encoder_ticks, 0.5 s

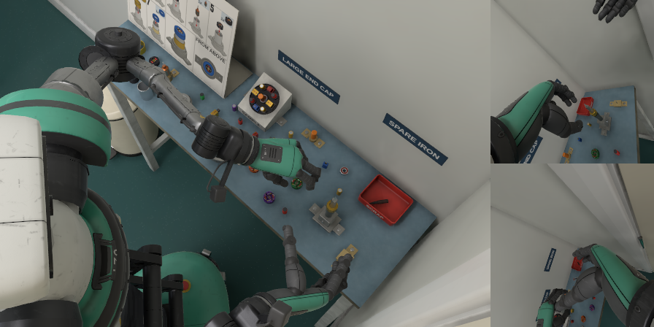R joints 17 13 -20 139 22 -82 110, 436 -10 378, 34 92 -22, 80 -40 -44, 96, tips 15 -12 123, 21 106 124, 4 106 125, -13 107 122, -28 104 102. L joints 19 61 -31 140 22 -65 48, 435 160 247, 35 -4 -94, -91 24 -35, 38, tips 15 -20 124, 24 -73 125, 7 -73 125, -10 -40 66, -21 -39 60. Torso joints 390. Base. Camera 320 -202 1166, 2 41 -91, 99 -11 -3
2240,2199,1821,3629,2303,1110,3304,96,15,-12,123,21,106,124,4,106,125,-13,107,122,-28,104,102,2268,2743,1691,3636,2294,1313,2599,38,15,-20,124,24,-73,125,7,-73,125,-10,-40,66,-21,-39,60,390,0,0,2048

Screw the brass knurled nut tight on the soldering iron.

done
